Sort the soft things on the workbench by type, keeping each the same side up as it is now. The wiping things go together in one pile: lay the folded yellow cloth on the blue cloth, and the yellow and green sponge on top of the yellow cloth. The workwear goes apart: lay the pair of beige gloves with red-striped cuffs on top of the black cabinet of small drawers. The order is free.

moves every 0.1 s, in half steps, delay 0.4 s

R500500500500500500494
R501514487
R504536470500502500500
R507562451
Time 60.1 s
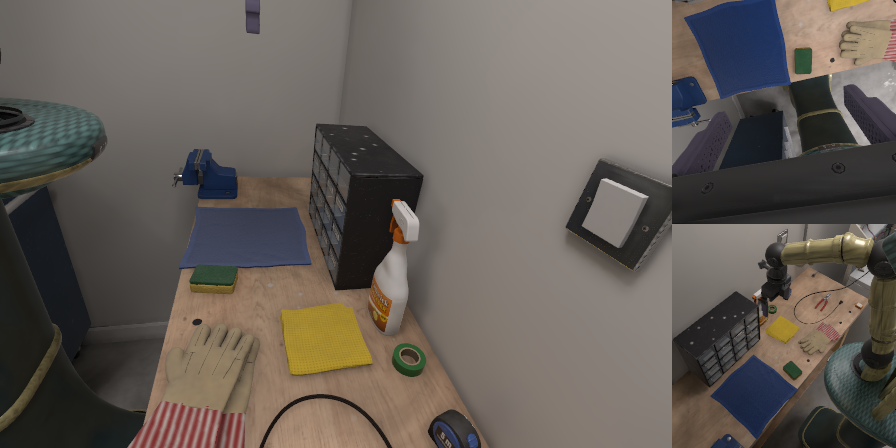C529 R465506424501600500522500402110e399425387

R513582434500504500500
R514592427500506500500
R513594425500506500500
R513594425500504500500
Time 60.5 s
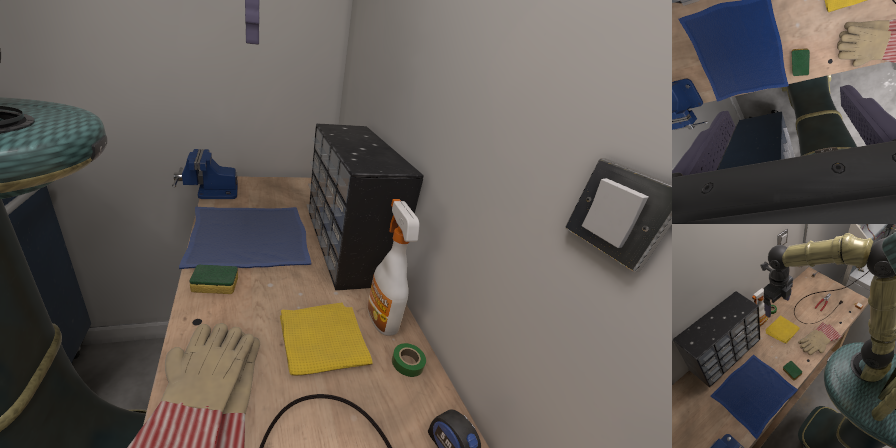C529 R466514418501600500521500402104e400425386

R513594425500506500500
R513594425500506500500
R513596425500506500500
R513592425500506500500
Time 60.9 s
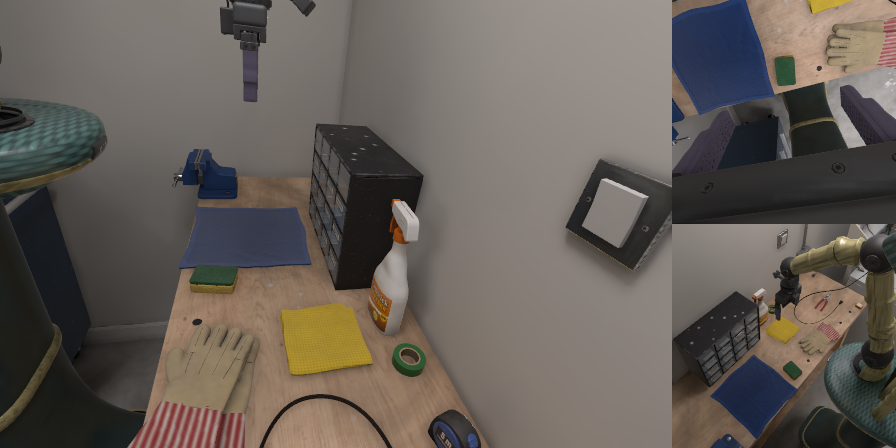C529 R469535402500600500518500402104e409428384

R513594425499506499500
R513594425499506499500
R514594424500506500500
R514594424500506500500
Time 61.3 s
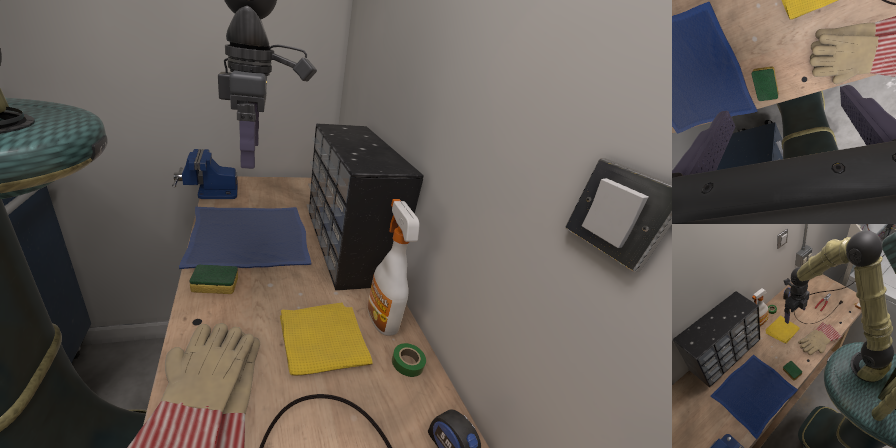C529 R472558383500600500512500401104e424435380

R513594425500506500500
R512594427
R513592425499504499500
R512588429499506499500
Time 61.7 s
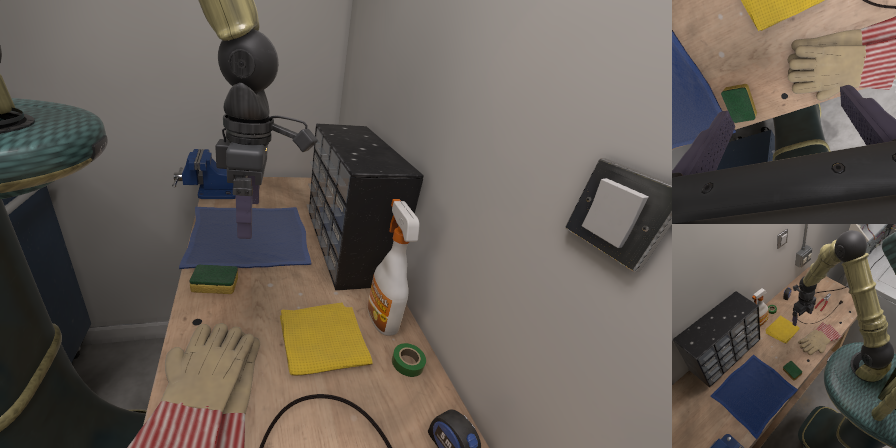C529 R475577368500600500508500400104e440448370

R512582435
R510566448
R506548463
R502528479
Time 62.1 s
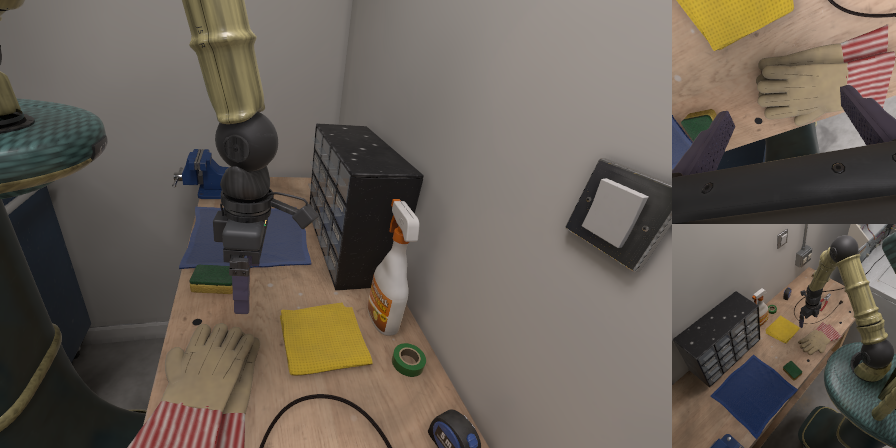C529 R478600350500600500504500400104e452465357

R500510492500502500500
hold
hold
hold
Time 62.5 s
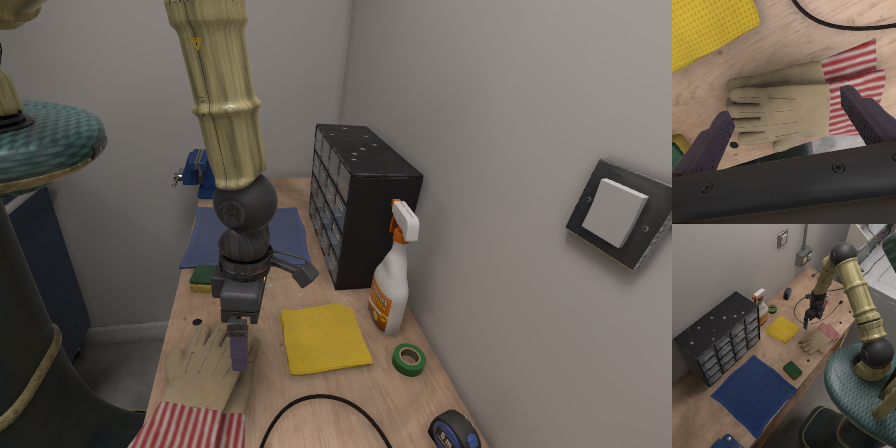C529 R479610343500600500504500400104e456476349

hold
R516520499
R533544499
R537558500
R533562499500502500500
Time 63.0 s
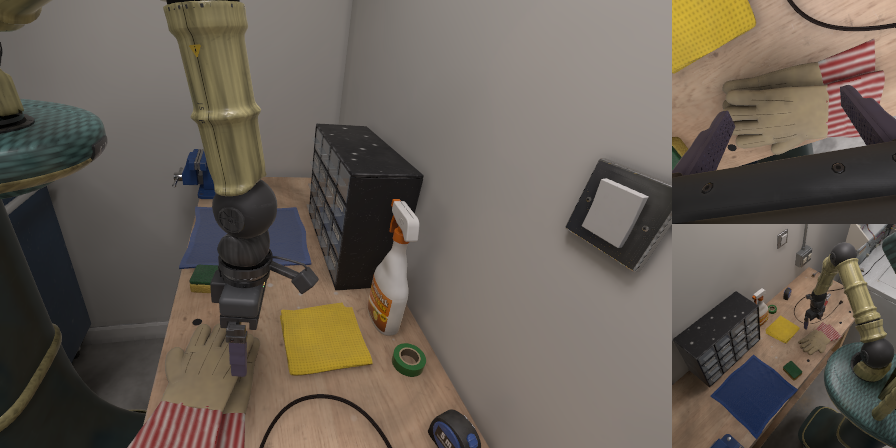C529 R479610343500600500503500400104e456476349

R520562500
R508558500
R501548499
R496538499
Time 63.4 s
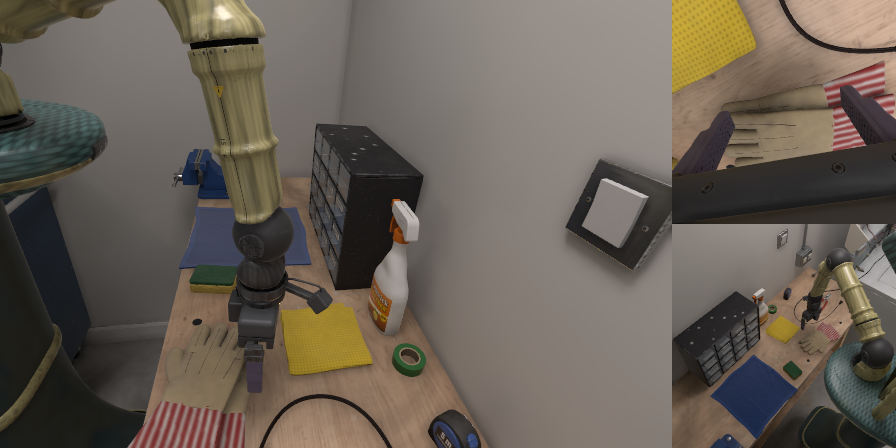C529 R486621342499600500503500400104e462488349

R484522499
R475506500
R462500504501494499500
R455500508501488499500
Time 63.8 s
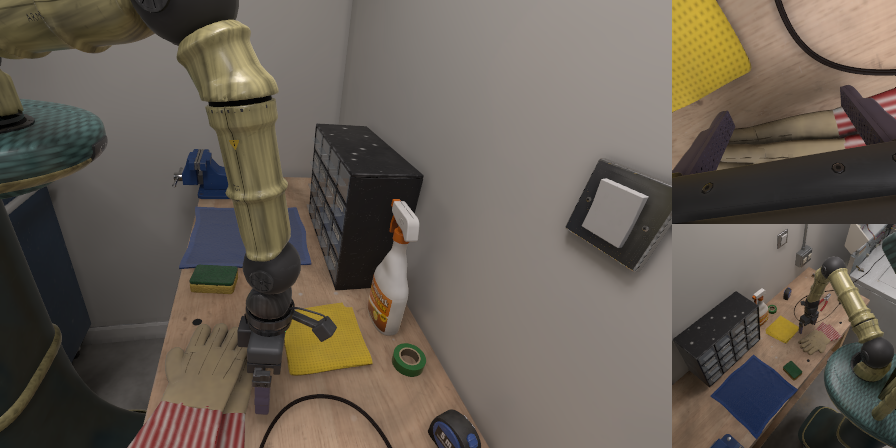C529 R487632342499600500503500400104e464499348

R449500508500486500500
R453498507500486500500
R465498504500492500500
R473500498
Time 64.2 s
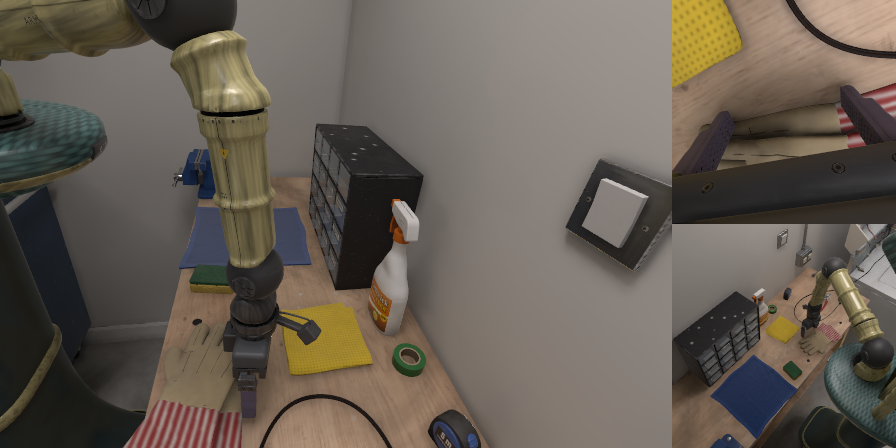C529 R479633343500600500507500400104e464498347

R484500499
hold
hold
hold
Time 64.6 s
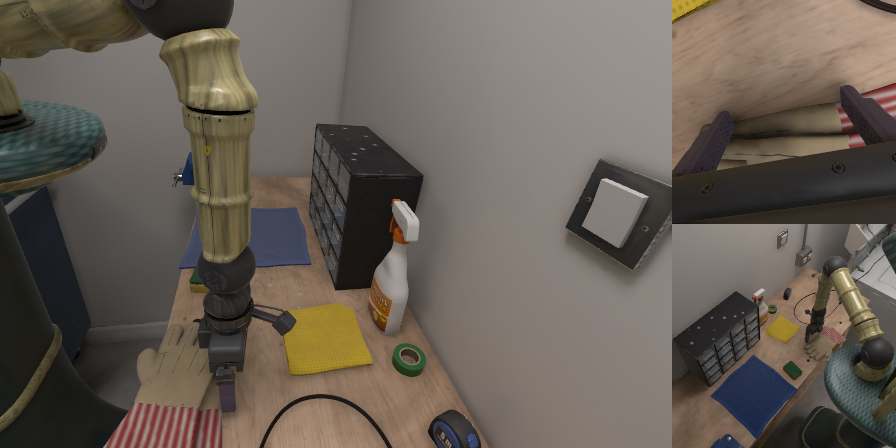C529 R471633344501600500514500401104e463497346

R506468500500500500492
R508438500501502499500
R500428503510516493500
R486436503520530489500
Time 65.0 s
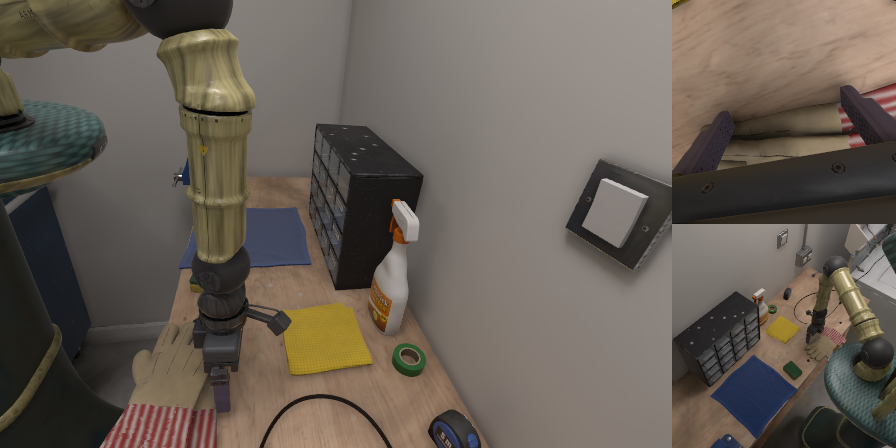C529 R471633344500600500513500401104e463497346

R467454498527540485500
R455474497530544482500
R453482498530546482500
R453484498530546482500
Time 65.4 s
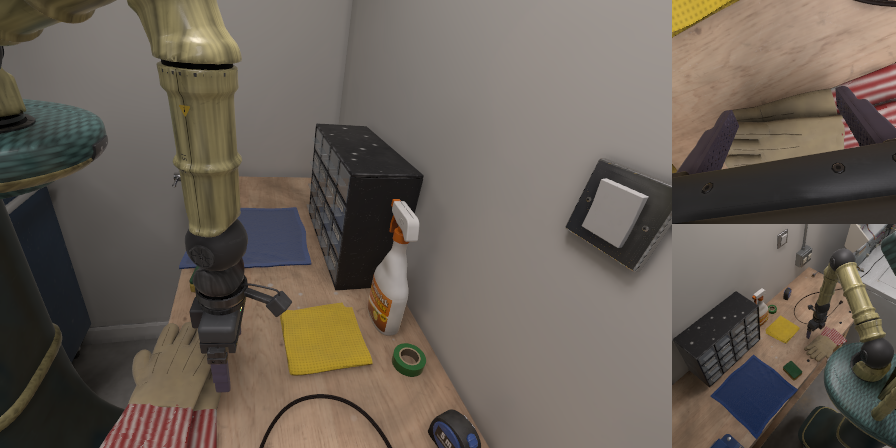C529 R470619344506600507502507400096e456484338

R453486498530546482500
R455488497530546479500
R458488497530546479500
R456488496530546482500
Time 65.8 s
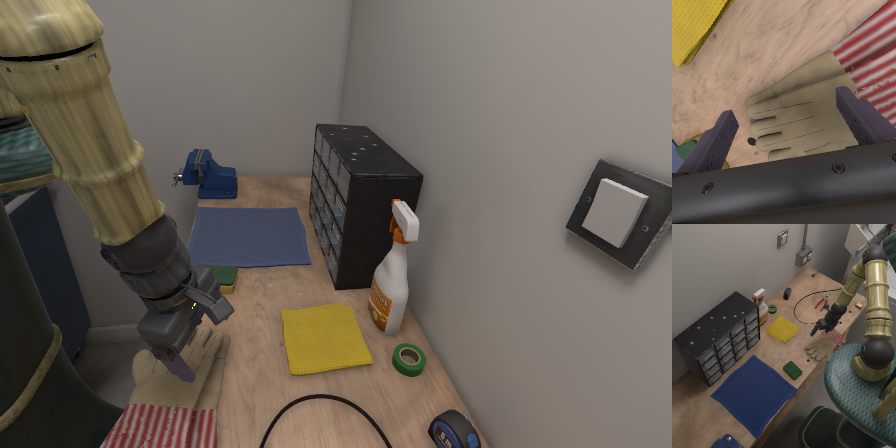C529 R460615344524594523471530409096e435485309

R455490494530546482500
R453494493528544480500
R451498490528546480500e318600472
R449504488528546480500
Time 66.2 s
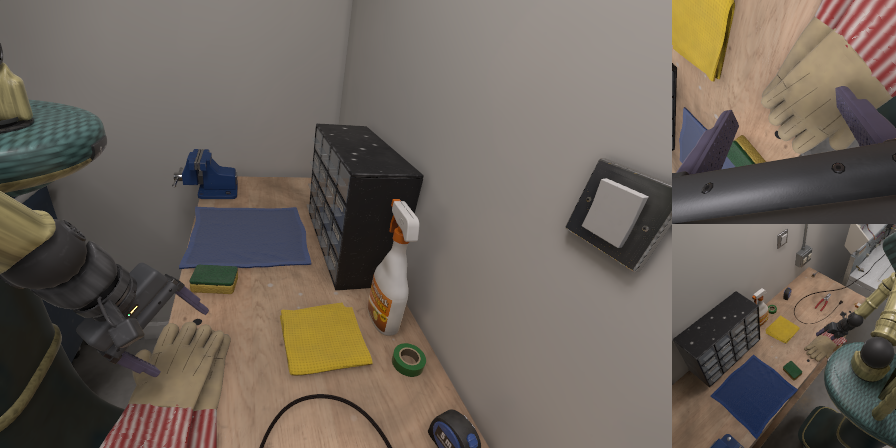C529 R449612343550581530447556436096e403499286

R453516490526538483500
R456528490521532487500e482530504
R472546494514520492500e524530499
R487562499507508496500e540546500
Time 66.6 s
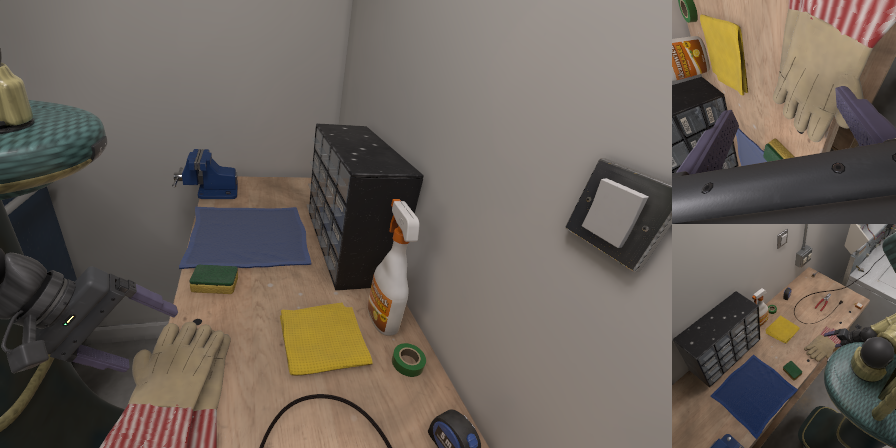C529 R438612341571566525441575470096e364520279

R490572501e552552502
R492574500e558550505
R511564503e571542506
R531544506e579532509
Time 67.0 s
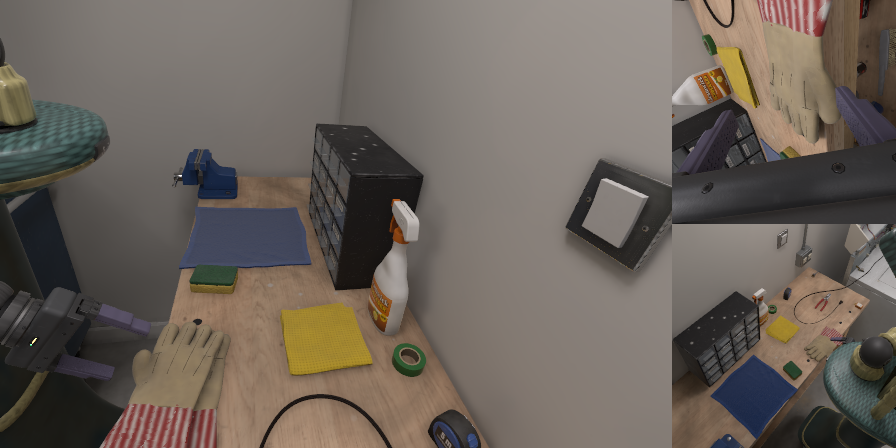C529 R433622340577560522442580484096e365529280

R544526510e586518510
R548508514e578506510
R540490511
R525472506
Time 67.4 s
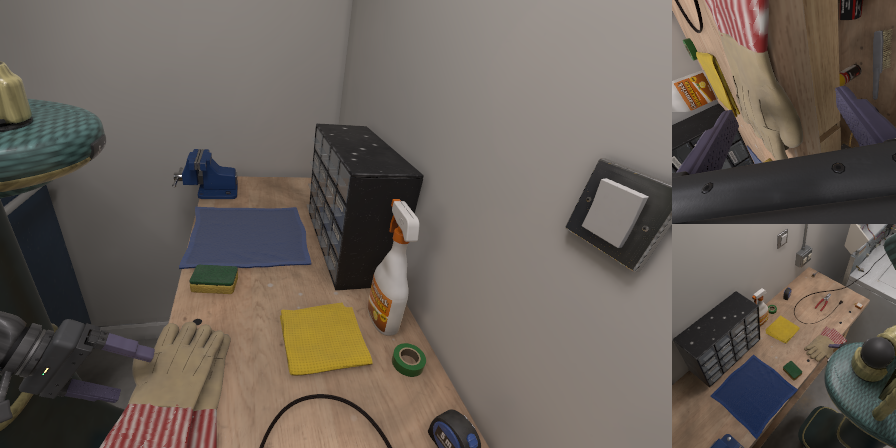C529 R437636341577560522443580484096e379539281

R507458501
R504454504
R506468506
R504486504
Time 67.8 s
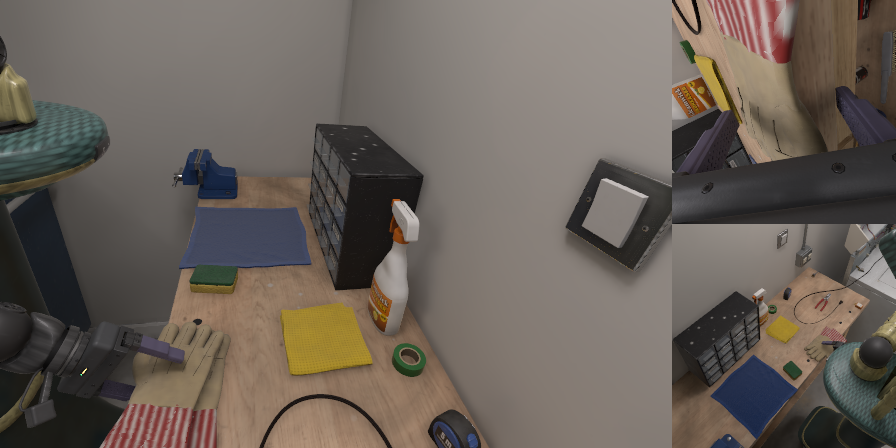C529 R444634342577560521442580485096e390537282

R501496501500500500500
hold
hold
R499500499500502500460
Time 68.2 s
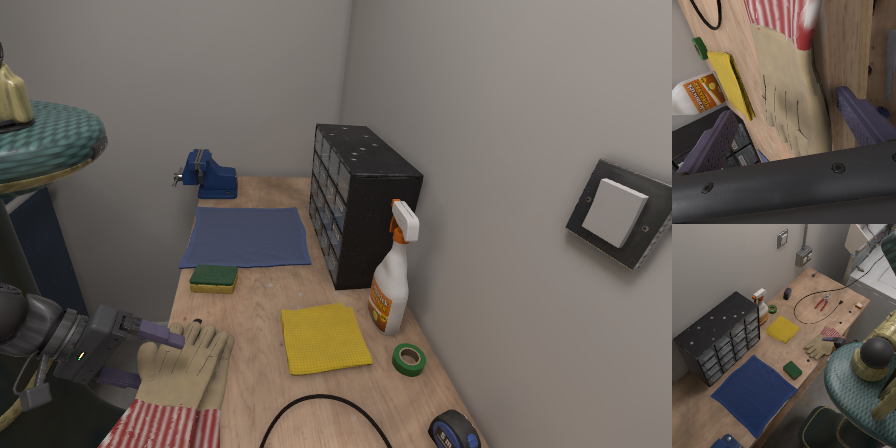C529 R445627343577560521442580484096e392532281

R500500497500502500460
R500500497500500500460
R499500499500500500460
R499500499500500500460
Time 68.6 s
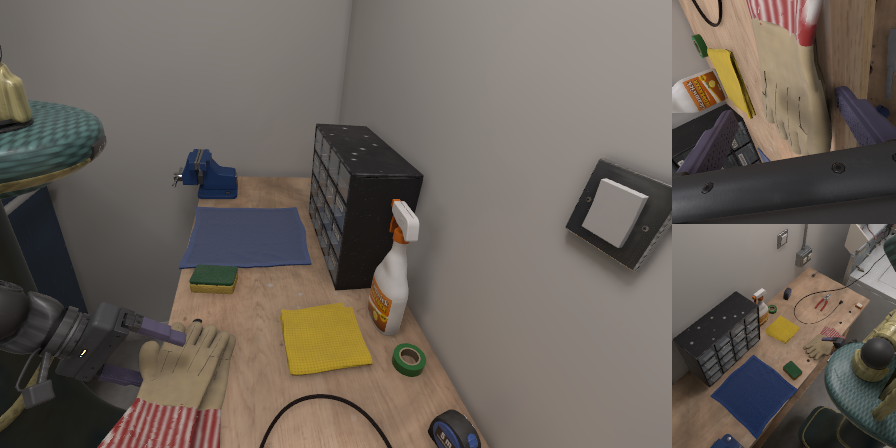C529 R445627344577560522442580484090e393532282

R500500500500500500470
hold
hold
hold
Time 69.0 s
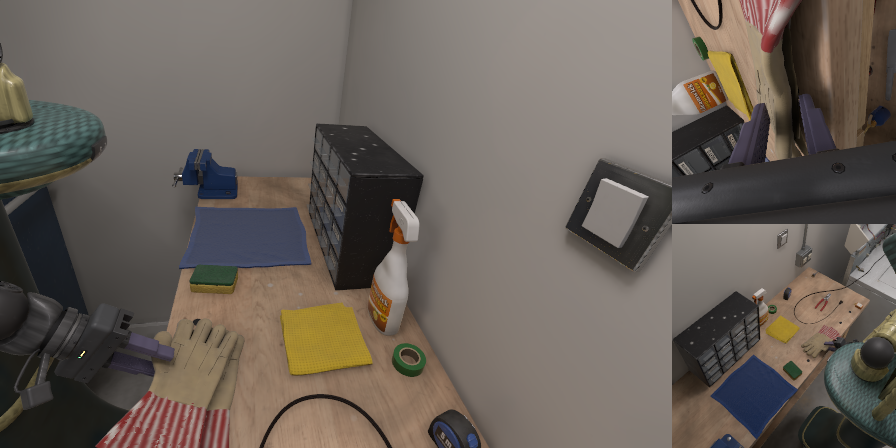C529 R445627343577560521442580484028e392532281

R511480503
R528454503
R549430504
R566416507500498500500
R581414507
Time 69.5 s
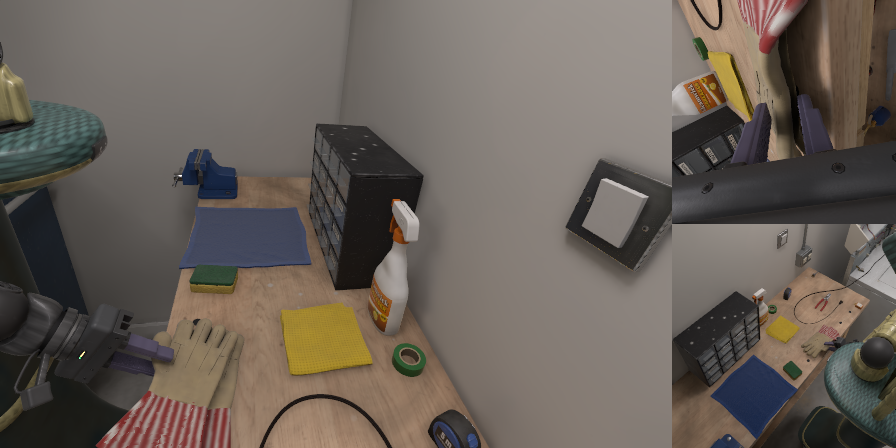C529 R445627343577560521442580484028e393530281

R590422509499496499500
R589436510
R581450507501498499500
R555466504501498499500
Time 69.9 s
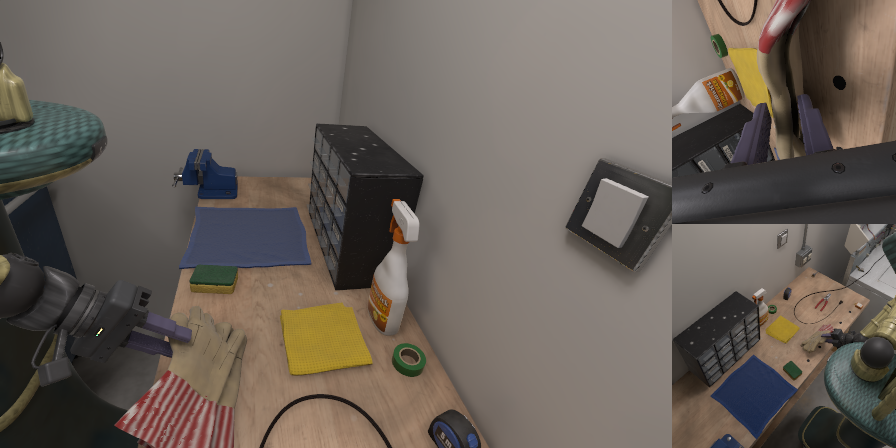C529 R457611344577560522442580484028e405511284

R521486502
hold
hold
hold
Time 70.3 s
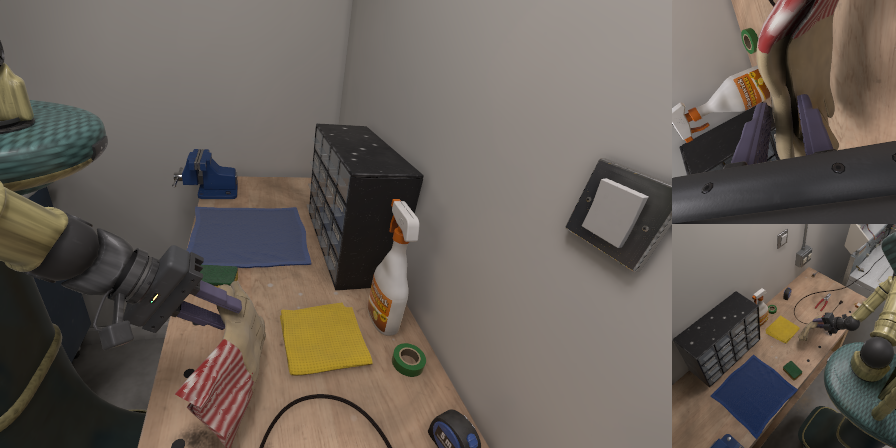C529 R476598346576560524442580483027e415498291

R500498500
R501490504
R508462517
R517430531500498497500
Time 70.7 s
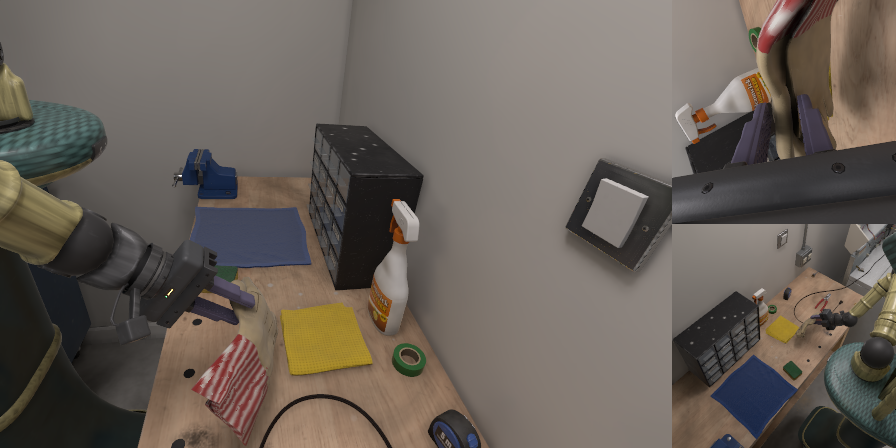C529 R477597346576560524443580483027e416498291

R524404544501498496500
R525392551501498496500
R527388552500496494500
R528388554501496493500
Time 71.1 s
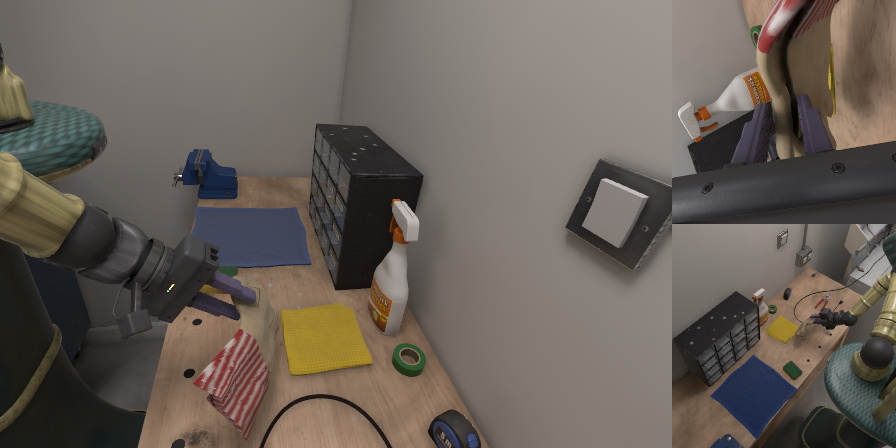C529 R479589350577559524443580482027e418490294

R528388554503498494500
R527388552503498494500
R527390555503496494500
R531394560501496493500
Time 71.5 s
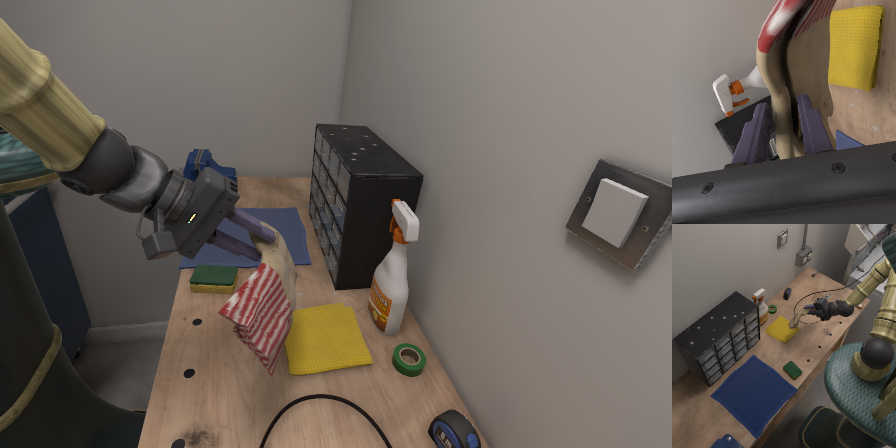C529 R485568360578557526446582482027e419467307

R534400568501496493500
R536412579501498493500
R541426592503498494500
R545440599504496493500
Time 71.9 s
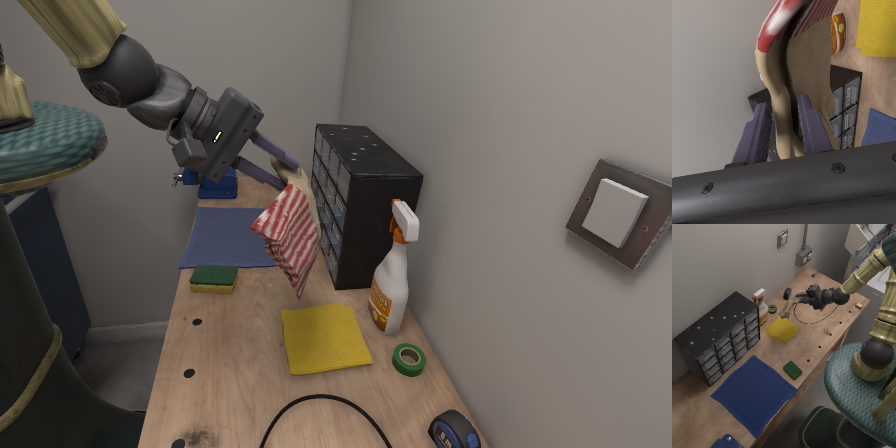C529 R491544372579554529449584482027e413447324

R548458605501496493500
R546472609501496493500
R546486615503498494500
R546496615503498494500
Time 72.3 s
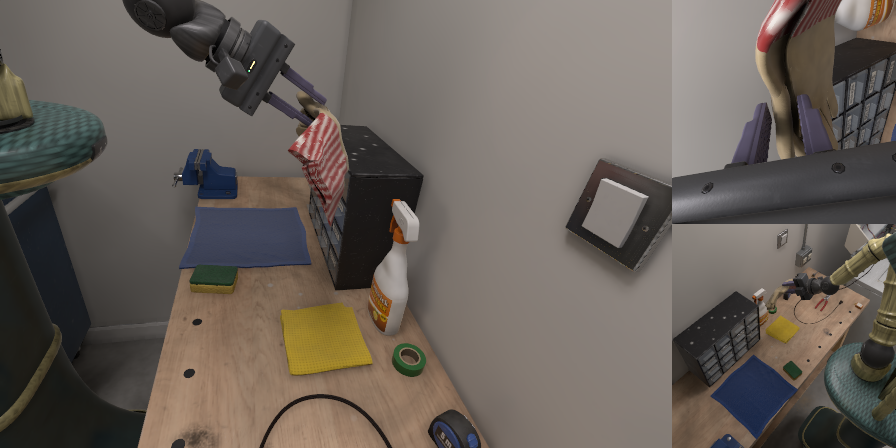C529 R500526391581550531453587483027e413437341

R542498613501498493500
R543500615500496494500
R549502618501496496500
R549504618501498496500
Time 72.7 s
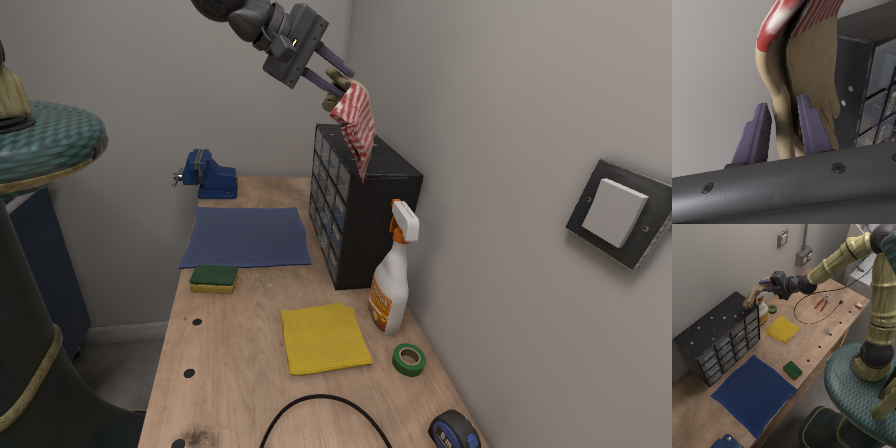C529 R511521415582546534458589483027e426439358

R545502611501498496500
R539500602
R534500585
R525508562500500497500
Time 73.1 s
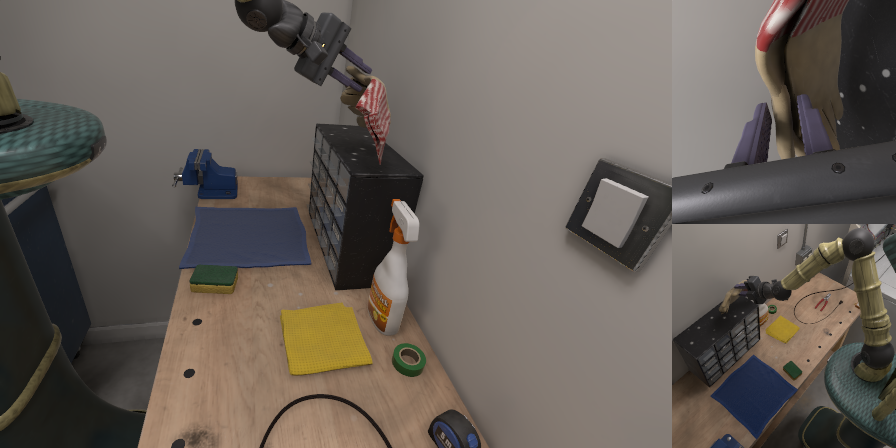C529 R523521444583542536462591483027e438446375

R510534527501500496500
R493558499501500496500e540544492
R477568489503500494500e538544485
R465564487503500494500e531538489
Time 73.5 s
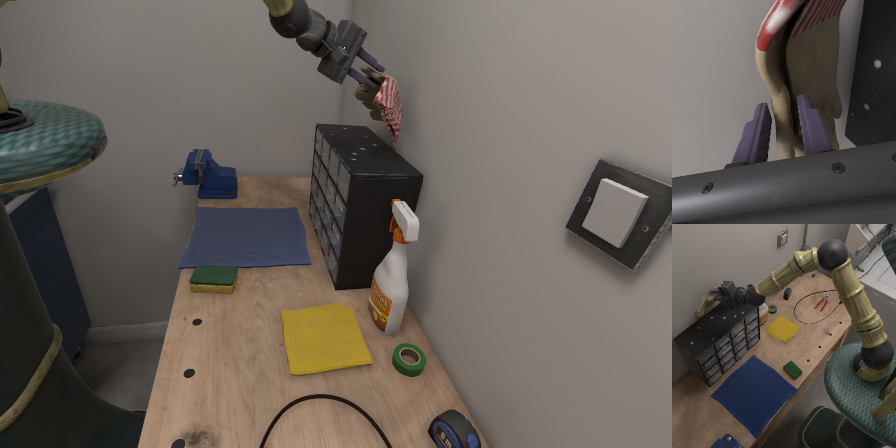C529 R530521462583541537463591484027e444453390

R452560488503500494500e524532493
R446556488503500494500
R448558487503500494500
R455556488501500496500
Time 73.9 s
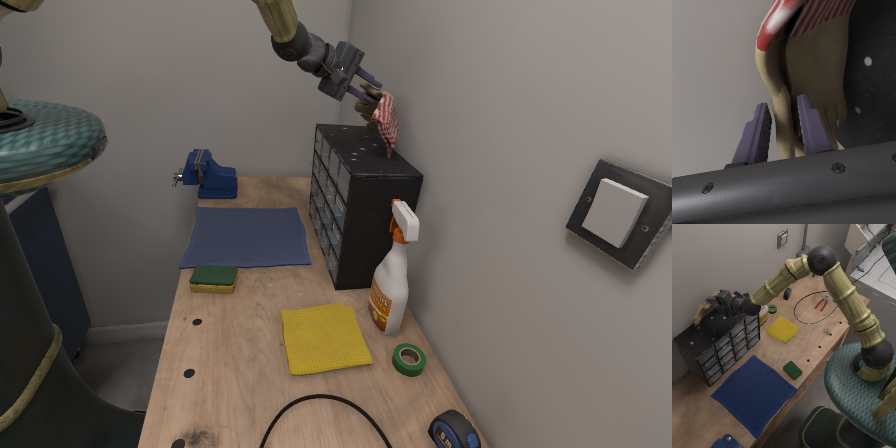C529 R527534463585537538466593485027e452462388

R463548491501500496500
R473534496
R487516499
hold
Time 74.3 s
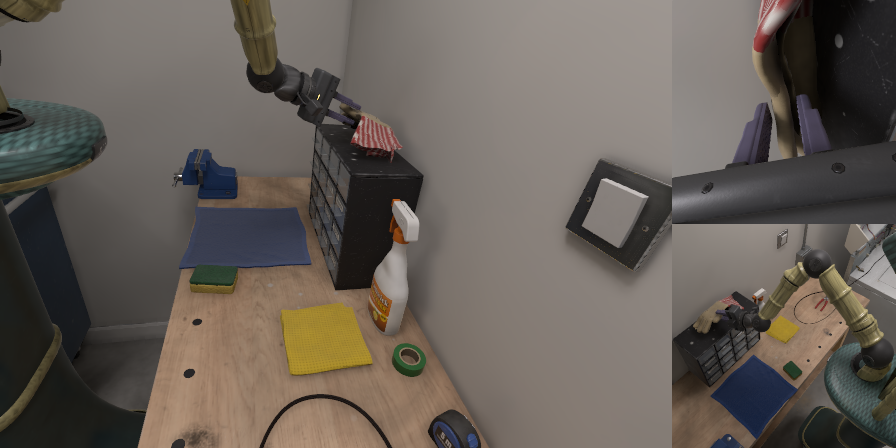C529 R515548460587532538471595487026e456470388

hold
R499498499
R496498499500500500518
hold
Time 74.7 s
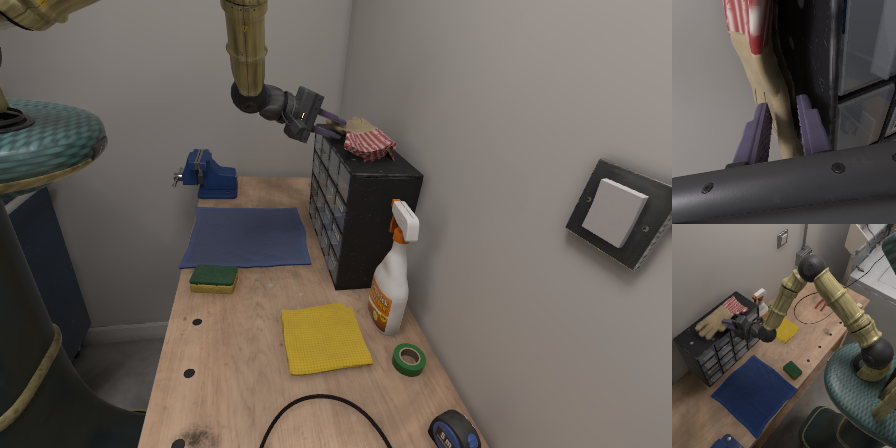C529 R512553460587531539472595488026e458473389

hold
R503498497
R497498494
R476498487
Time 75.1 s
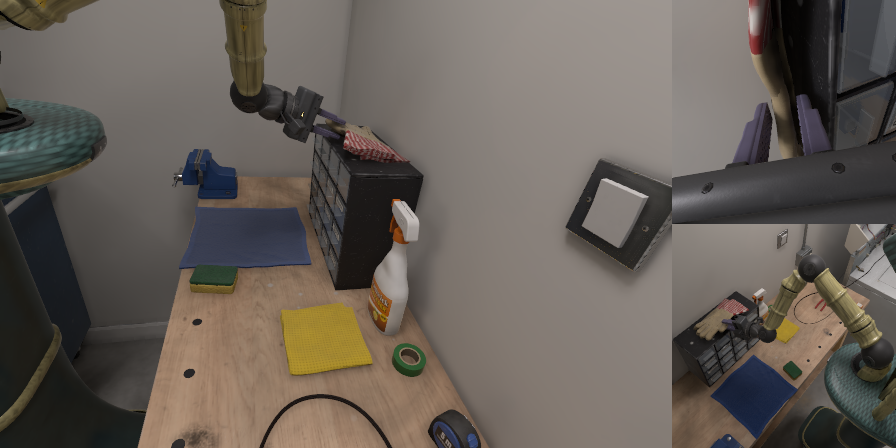C529 R511553460587531539471595488044e458473389

R455498480
R444496477
R441500471
R449514452494496500500
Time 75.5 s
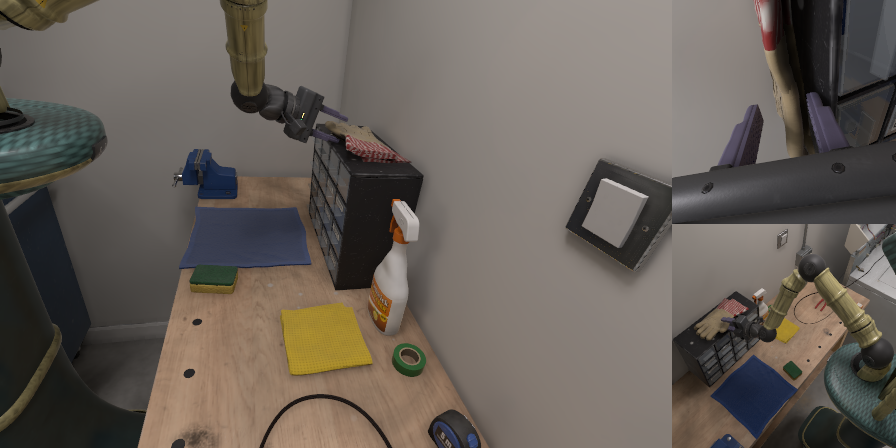C529 R509553459587531538471595488044e458472388

R462530431487490501500
R474550411475482503500
R483564404463476505500
R488568402459472507500
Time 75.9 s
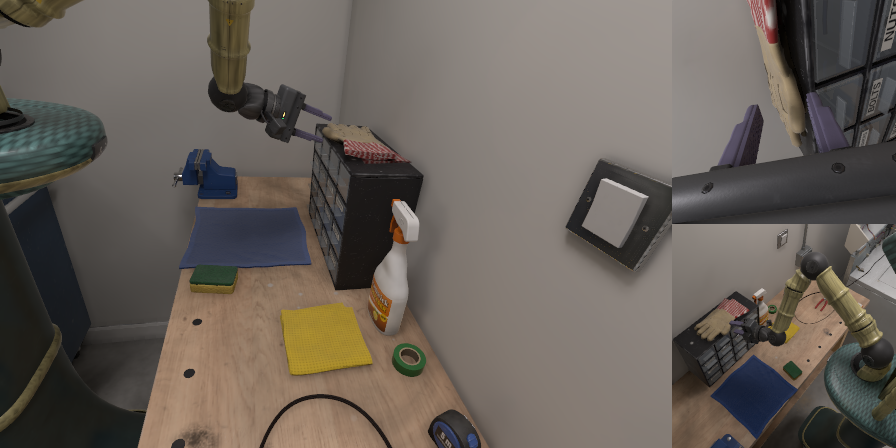C529 R497554451586532539472595485044e457470386

R492570404456470507500
R502568408456468507500
R513568414456468507500
R522568419455470508500
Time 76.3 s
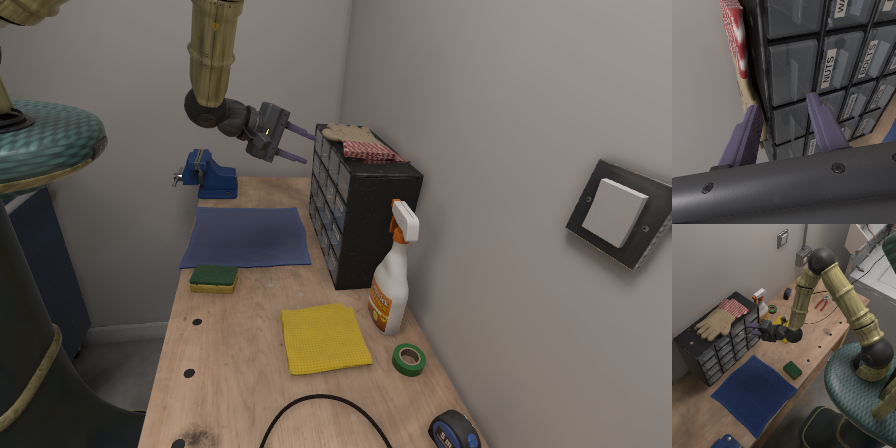C529 R493567431578545544473587458044e457469374

R527568420455470508500
R537566427456470507500
R550568434456470507500
R560570438456470507500
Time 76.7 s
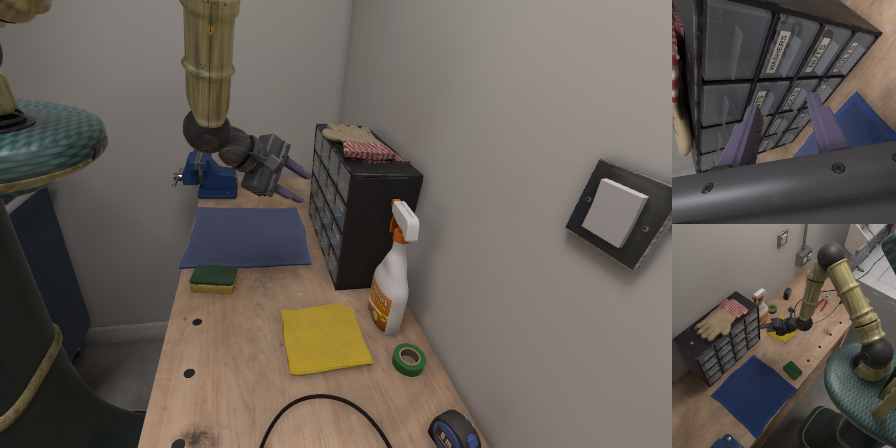C529 R495582411564564542483565426044e456469366

R563568438456470507500
R567570437456470507500
R570570434456472507500
R567566437463476505500
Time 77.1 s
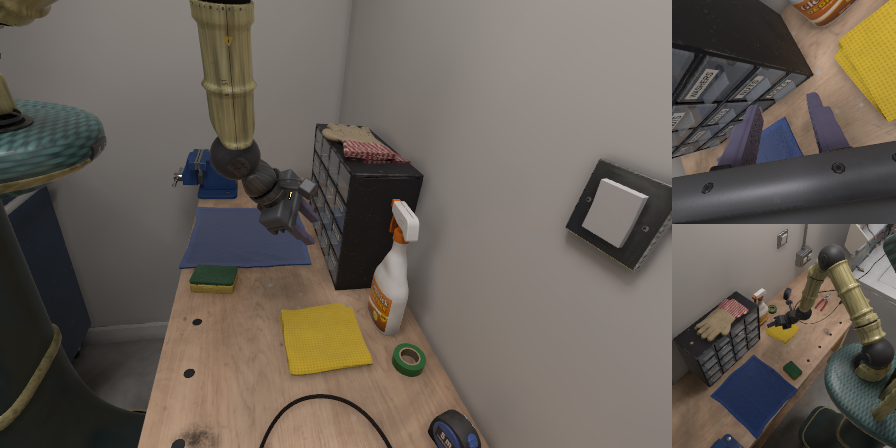C529 R505597396552580531500536407044e460475367

R560556444473482504500
R544542456484492501500
R531528472
R514514489
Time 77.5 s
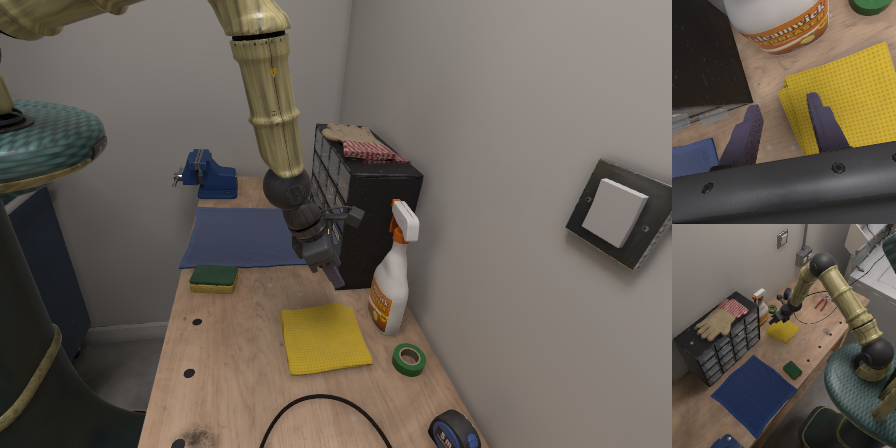C529 R520613382542589515520507402044e465488369

R504504499
hold
hold
hold
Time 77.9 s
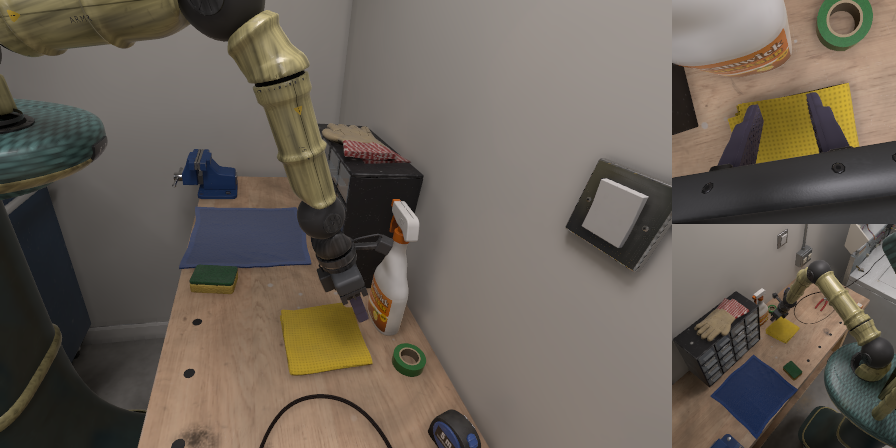C529 R528619375541591510524500403044e468497365

hold
R499498501
hold
hold
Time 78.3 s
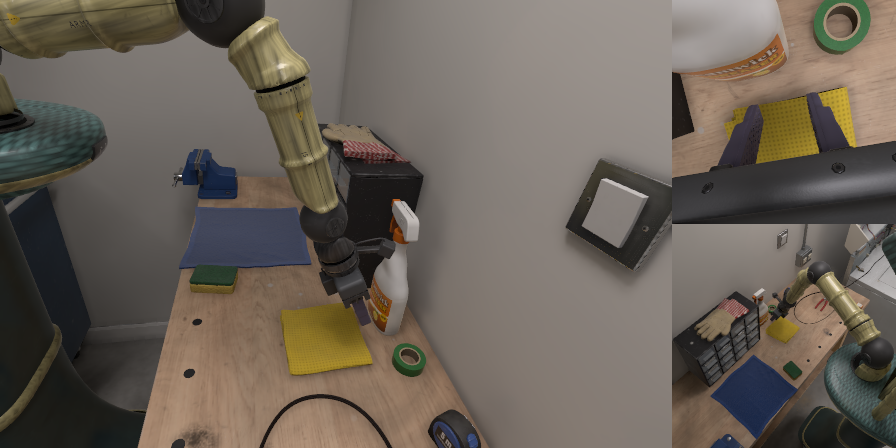C529 R528620375541591510524500403044e468497366

R501502501500500500540
R508522503500500500540
R517544506500498500540
R521550507500498500521
R520544503500500500500
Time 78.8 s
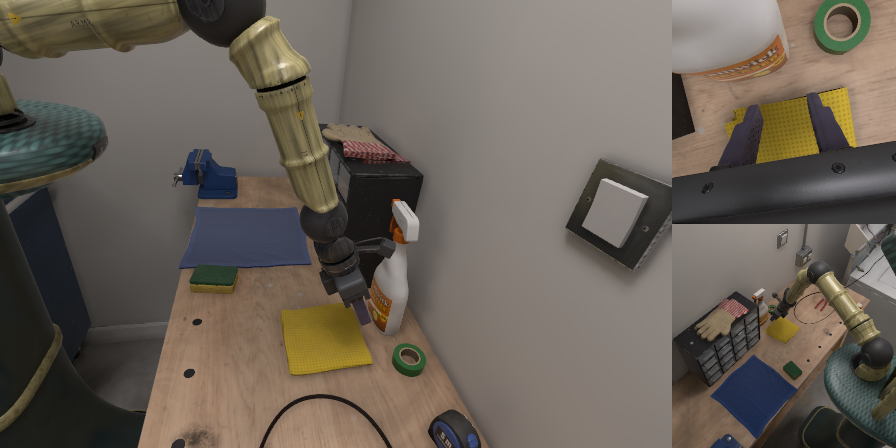C529 R528620376541591510524500403058e468497366

R516534501
R510528501
R494516497
R476506493
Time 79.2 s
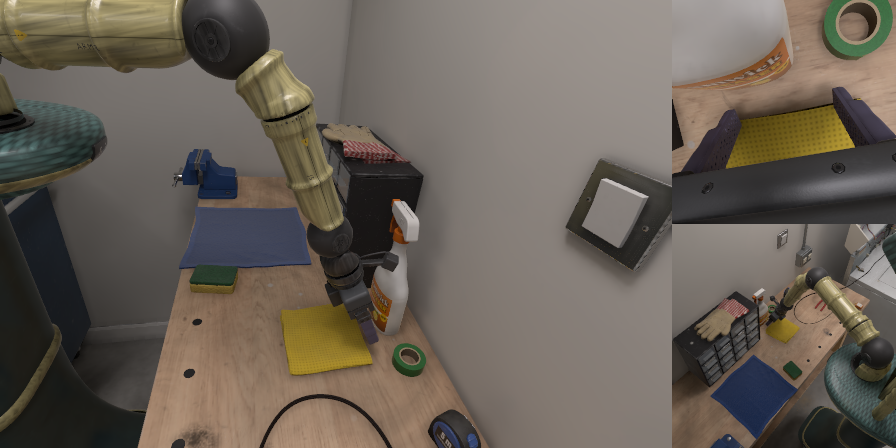C529 R532631377541591510524500403090e469509365

R451500487499500504500
R431500484497500511500
R419500484496496518500
R411502484493492524500
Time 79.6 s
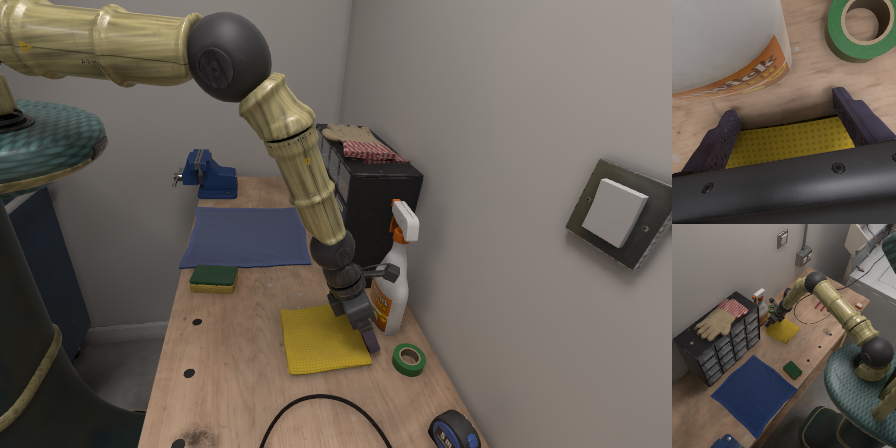C529 R531633376541591510525500403090e470512366

R411500484491488525500
R410500483491486525500
R410500477493490527500
R411500470493496527500
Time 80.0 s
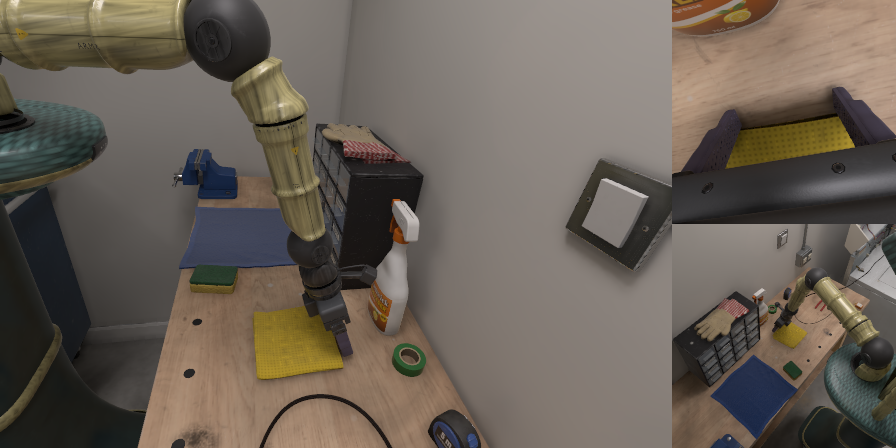C529 R514634373529595508527500404090e469505365

R414500467491498523500
R412498466491500520500
R421498471496500513500
R432500477
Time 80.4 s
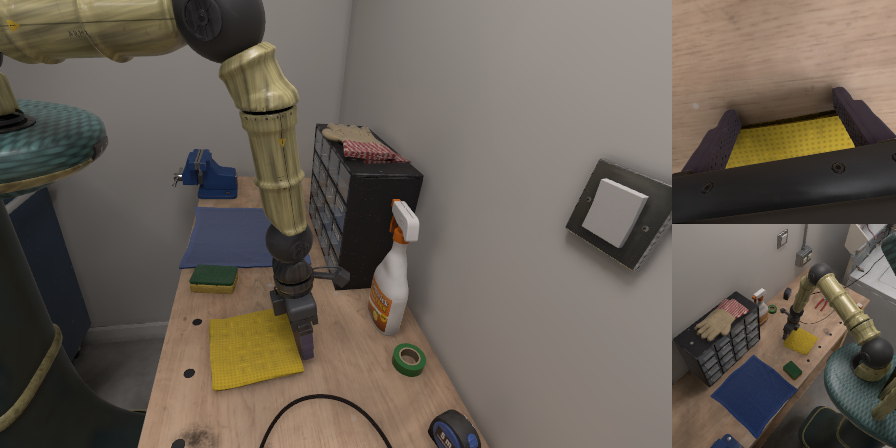C529 R495634368510599504534500406090e468501361

R444500480499500501500
R455500483
R466500489
R477500491
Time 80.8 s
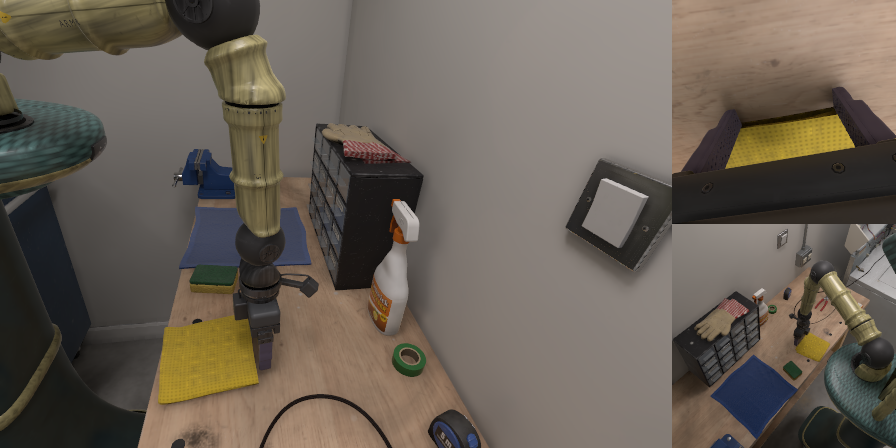C529 R475634361500600500534500406090e467498362

R489498494
hold
R499500499
hold
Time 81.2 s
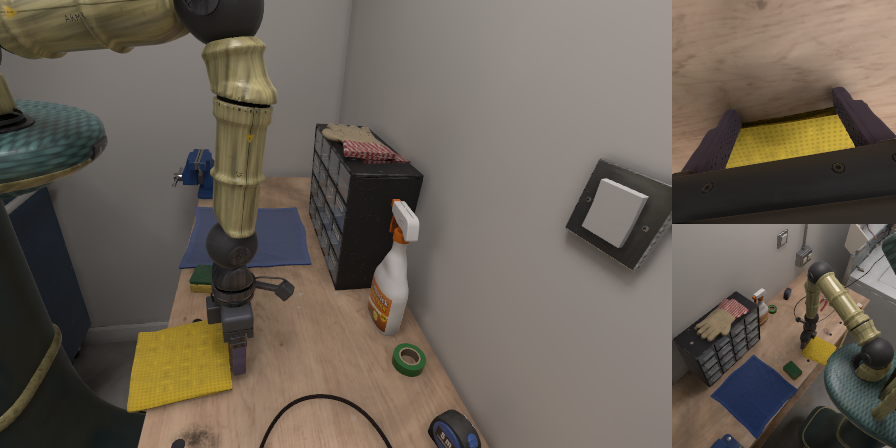C529 R469634359500600500534500406090e468498365

R500494500500500500506
R504470501
R506446503503502500500
R492440500514516494500
